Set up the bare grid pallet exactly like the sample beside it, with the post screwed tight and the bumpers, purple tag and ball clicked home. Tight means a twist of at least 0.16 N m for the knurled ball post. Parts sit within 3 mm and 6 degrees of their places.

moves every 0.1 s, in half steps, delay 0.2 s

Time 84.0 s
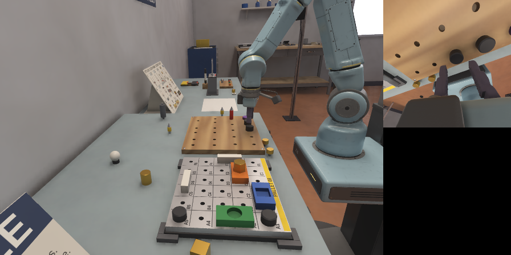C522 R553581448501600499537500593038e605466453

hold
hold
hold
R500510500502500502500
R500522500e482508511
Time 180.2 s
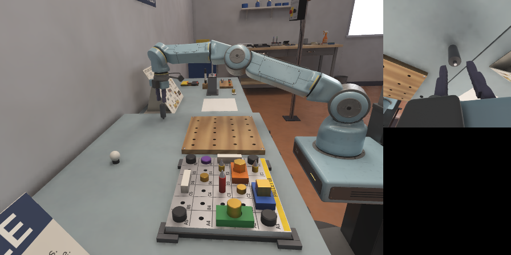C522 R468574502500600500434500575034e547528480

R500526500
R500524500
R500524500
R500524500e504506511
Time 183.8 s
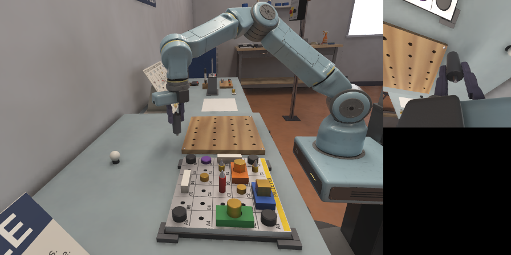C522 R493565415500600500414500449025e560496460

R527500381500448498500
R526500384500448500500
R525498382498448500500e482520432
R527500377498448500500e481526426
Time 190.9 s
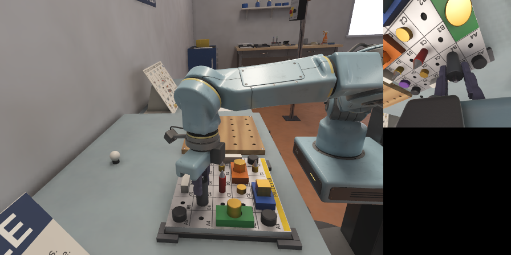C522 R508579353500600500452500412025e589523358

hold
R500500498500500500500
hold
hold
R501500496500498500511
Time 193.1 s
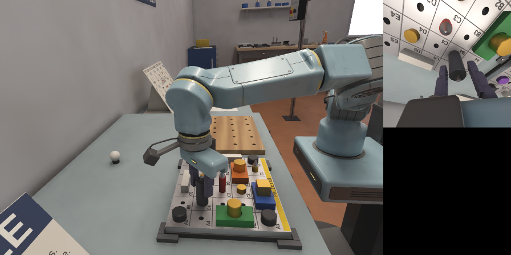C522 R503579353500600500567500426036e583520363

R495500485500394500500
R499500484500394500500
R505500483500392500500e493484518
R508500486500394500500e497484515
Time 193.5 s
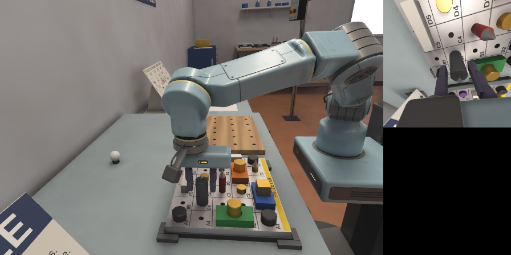C522 R502579350500600500600500498036e580514369

R510500488500396500500
R510498490500394500500
R515500491500394500500
R515500495500394500500
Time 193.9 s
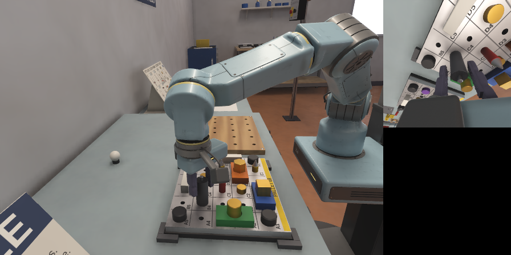C522 R503579346500600500569500572036e578510373

R516500499500392502500
R514500501500396502500
R517500503500394500500e498480523
R514500508500394500500
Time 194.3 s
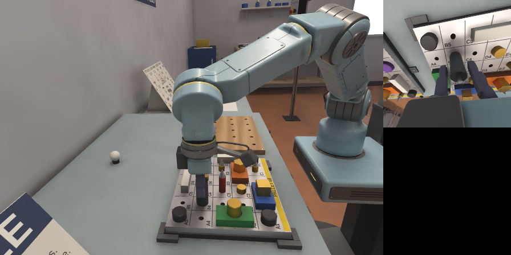C522 R506579345500600500494500600036e577504379

R512500512500392500500
R509498515500394502500
R506498513500394502500
R505500515500394500500
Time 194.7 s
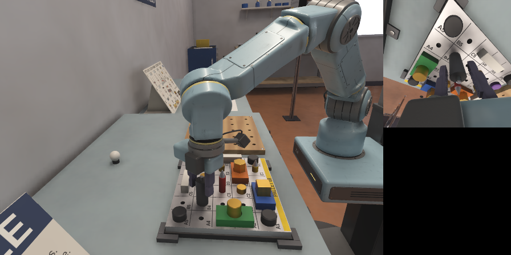C522 R510579347500600500423500564036e576500385

R501500516500394500500
R497500517500394500500
R495500515500394500500e484496525
R492500514500394500500e484500523
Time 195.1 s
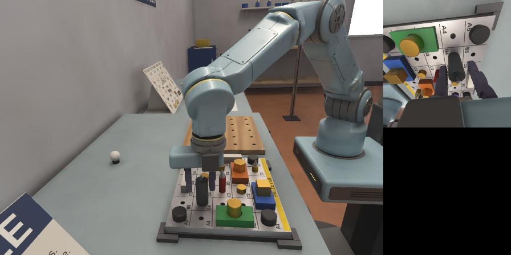C522 R510579350500600500401500486036e573496393

R490500510500392500500
R485502509500396500500
R487500506500406500500
R491500504500432500500
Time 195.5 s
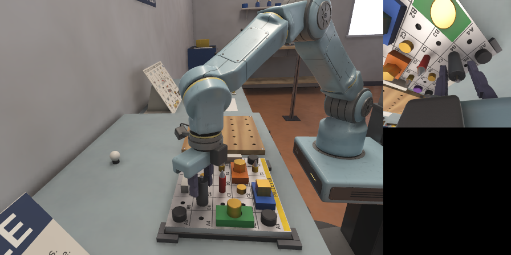C522 R509579353500600500442500418036e569497399

R494500501500460500500
R497500494500484500500
R499500492500496500464
R499500494500500500500
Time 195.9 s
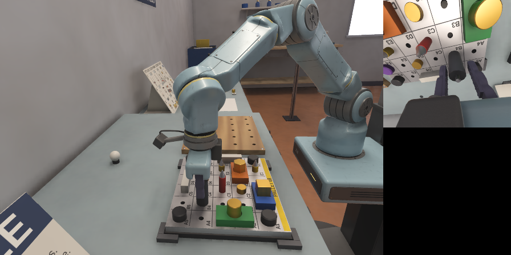C522 R507579354500600500492500400036e565498403

hold
hold
hold
hold
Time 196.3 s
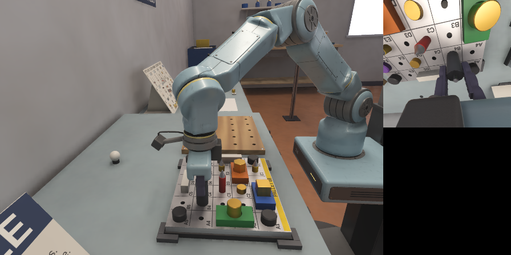C522 R506579353500600500494500400026e565499403

hold
hold
R502500498500516500500
R504500497500534500500
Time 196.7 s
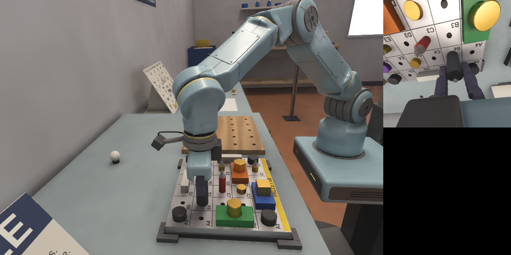C522 R506579353500600500494500400025e565499403

R507500495500564500500
R509500492500592500500
R508500490498604500500
R508500488498608500500
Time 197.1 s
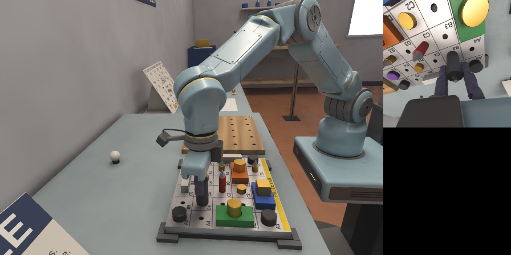C522 R507579353500600500468500405025e566498401

R506500487500610500500e524500463
R503500485500608500500
R501500484498608500500
R497500482500610500500
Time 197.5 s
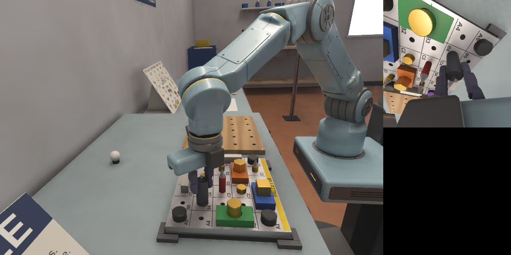C522 R509579351501600500409501458025e571497395

R495500483500610500500
R493500483498608500500
R489500486500608500500e514518463
R487500486500608500500e514522463
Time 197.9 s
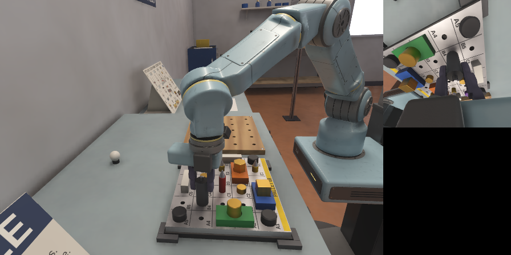C522 R510579349501600500407500537025e574498389

R486500488498608500500e510522468
R484500491500608500500
R483500495500608500500
R483500497500608500500
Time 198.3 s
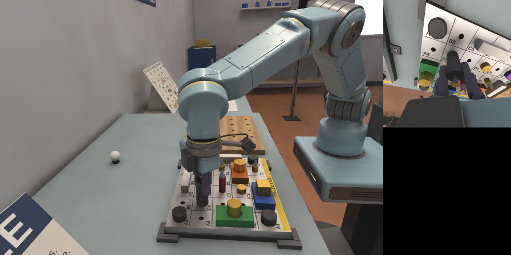C522 R508579347501600500465500594025e577502381

R484500501500608500500
R484500503500610500500
R487500504500608500500
R489500506500608500500e509526472
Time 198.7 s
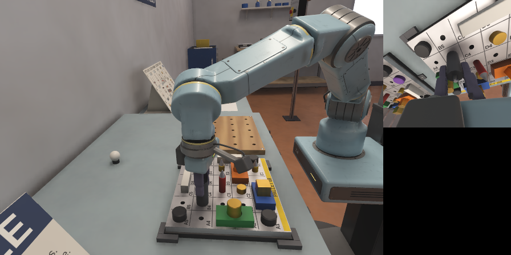C522 R505579347500600500544500590025e579507376

R492500510500610500500
R494500509500610500500
R496502511500610500500
R500502510500608500500
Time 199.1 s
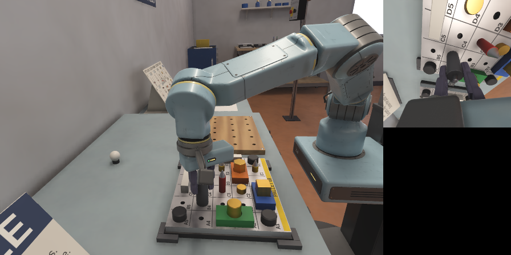C522 R504579349500600500596500529025e580512370

R502502510500610500500
R506502509500608500500e515532471
R507502507500610500500e517536469
R509502504500610498500e515534473
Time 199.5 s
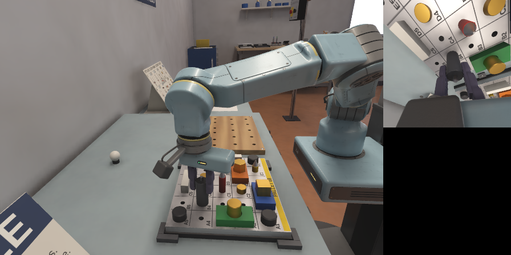C522 R504579351500600500587500450025e583516365

R511502502498610498500e515536473
R512502498498608500500
R511502496500606500500
R511502494498600498500
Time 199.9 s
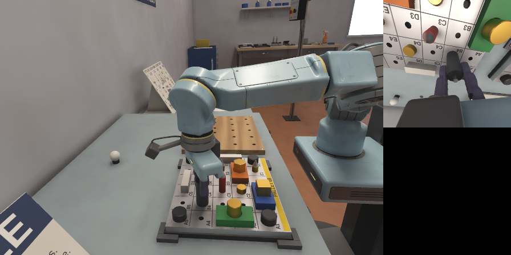C522 R505580353500600500521500402025e586524359

R509502492498574498500e507544481
R505502493498548500500e503544483
R503502493498524500500
hold
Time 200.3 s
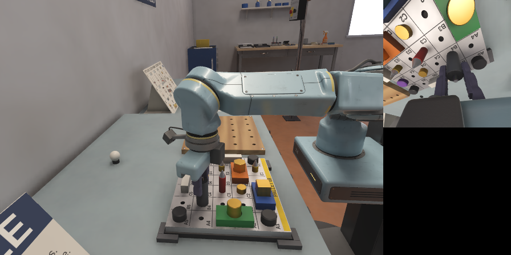C522 R508580353500600501454501411025e589533354

hold
R501502494498500500511
hold
hold
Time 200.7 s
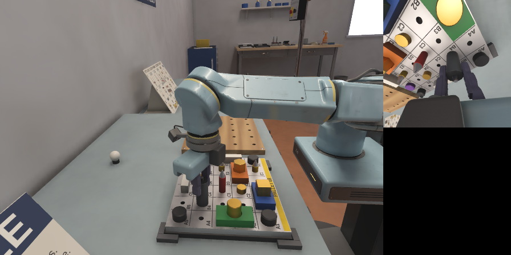C522 R508580353500600501445501417025e589535353

hold
hold
R502500500e501508496
R505500503500498500500e501514494
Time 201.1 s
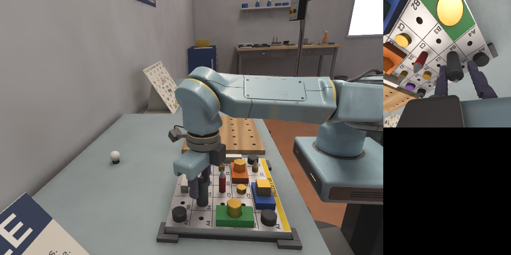C522 R508580353500600501445500417036e589535353

R501500506500486500500e502508498
R497500505498466500500
R491500504500438500500
R487500504500414500500
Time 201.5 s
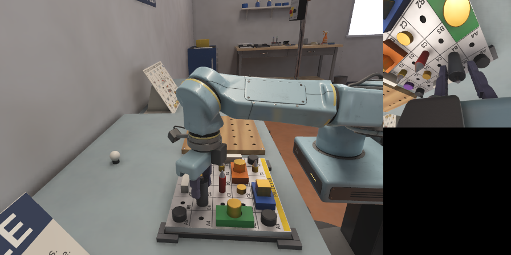C522 R508580354500600500452500412036e589537352

R484498503500398500500
R484498499500390500500
R484500493500388502500
R484500491500386502500
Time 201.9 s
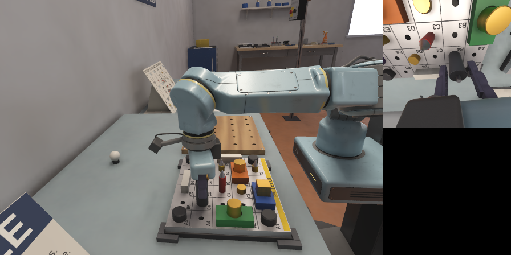C522 R506580354500600500518500402036e587529356

R488498488500388500500
R492498487500390500500
R493500485500388500500
R497500484500390500500e487480521
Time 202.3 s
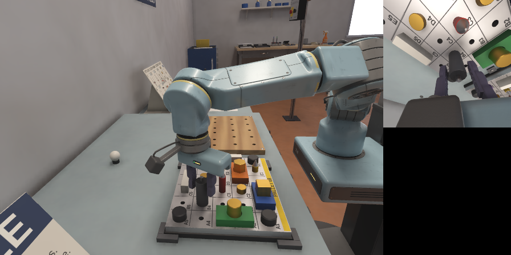C522 R502580352500600500587500450036e583521363

R499500484500388500500e491480520
R505498483500388500500e493478519
R508498486500390500500
R510500486500388500500
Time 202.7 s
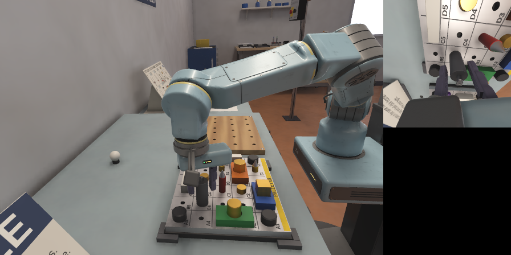C522 R502580348500600500595500532036e580516368

R512500490500388500500
R515500493500390500500
R518500497500390502500
R516500499500390502500e502474522
